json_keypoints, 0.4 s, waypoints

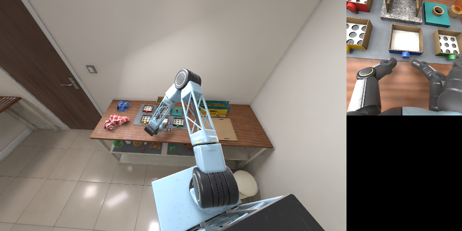R 727 74 837, 58 -35 -73, -43 -90 9, 37, tips 0 -32 176, 30 125 157, 0 29 178, -30 125 156. Camera 15 178 1780, 63 -22 -74, -32 -95 0
{"arm": {"points": [657.3, 115.5, 925.2, 739.6, 99.3, 834.8, 715.3, 47.9, 839.8], "thumb": [0.0, -31.5, 175.6], "index": [30.3, 124.5, 157.2], "middle": [0.0, 28.9, 177.9], "ring": [-30.3, 125.2, 156.5]}}

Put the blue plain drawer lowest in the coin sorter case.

{"arm": {"points": [672.3, 102.1, 907.8, 753.2, 83.0, 817.8, 731.9, 37.6, 822.2], "thumb": [0.0, -28.0, 175.6], "index": [30.3, 124.9, 156.8], "middle": [0.0, 24.4, 177.9], "ring": [-30.3, 125.8, 156.6]}}
